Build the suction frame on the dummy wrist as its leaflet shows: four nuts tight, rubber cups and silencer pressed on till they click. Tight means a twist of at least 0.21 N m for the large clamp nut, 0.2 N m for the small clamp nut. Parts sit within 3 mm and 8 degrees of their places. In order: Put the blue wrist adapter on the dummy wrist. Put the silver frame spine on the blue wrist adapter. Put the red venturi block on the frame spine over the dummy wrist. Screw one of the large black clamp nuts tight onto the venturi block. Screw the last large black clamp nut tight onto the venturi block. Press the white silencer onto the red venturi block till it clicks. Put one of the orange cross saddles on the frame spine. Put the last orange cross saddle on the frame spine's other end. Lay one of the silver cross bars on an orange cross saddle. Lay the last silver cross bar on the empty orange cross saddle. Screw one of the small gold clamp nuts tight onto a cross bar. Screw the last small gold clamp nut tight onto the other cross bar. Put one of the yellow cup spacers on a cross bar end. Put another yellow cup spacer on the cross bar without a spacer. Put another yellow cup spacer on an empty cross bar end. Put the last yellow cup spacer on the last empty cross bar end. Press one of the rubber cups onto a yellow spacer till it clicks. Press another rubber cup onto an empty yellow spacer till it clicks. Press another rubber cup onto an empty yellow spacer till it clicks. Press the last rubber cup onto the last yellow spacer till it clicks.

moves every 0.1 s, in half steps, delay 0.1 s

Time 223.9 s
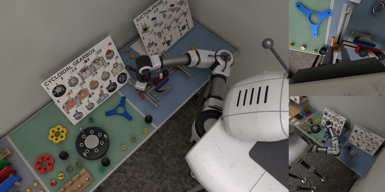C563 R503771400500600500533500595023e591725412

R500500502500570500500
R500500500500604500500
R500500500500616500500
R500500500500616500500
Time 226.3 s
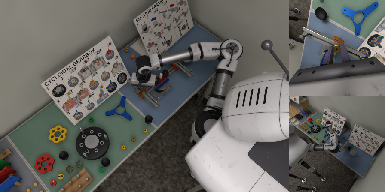C563 R503771400500600500405500532023e592700407

R500502502500618500500e502488496
R500502502500592500500
R500502502500548500500
hold
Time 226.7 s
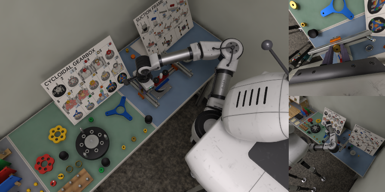C563 R503771400500600500449500586023e591697406

hold
hold
R500502502500500500510
hold
hold
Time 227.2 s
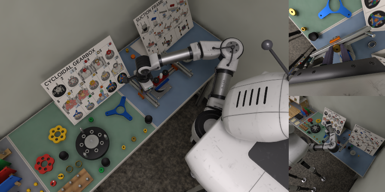C563 R503771400500600500452500588023e591697406

hold
hold
hold
R500498500502474500500
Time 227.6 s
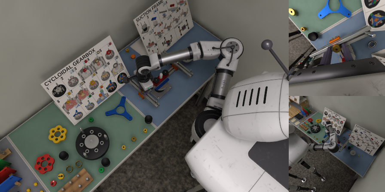C563 R503771400500600500452500588033e591698406

R500500500500432500500
R500500500500400500500
R500500500500388500500
R500500500500386500500
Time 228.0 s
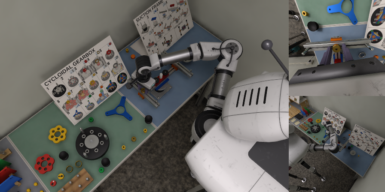C563 R503771400500600500410500544033e592702407

R500500500500388500500e501536510
R500500500500388500500
R500500500500388500500
R500500500500386500500
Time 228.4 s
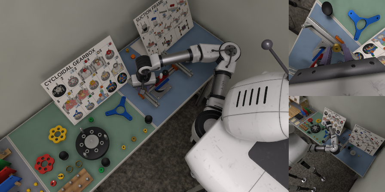C563 R503771400500600500406500466033e592709409

R500500500500386500500
R500500500500388500500
R500500500502388500500
R500500500502386500500e497526504
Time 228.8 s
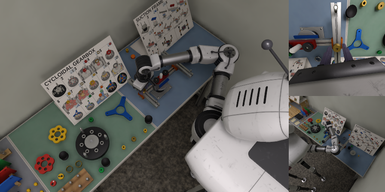C563 R503771400500600500460500408033e592714410

R500500500500386498500
R500500500500388498500
R500500500500388500500
R500500500500388500500
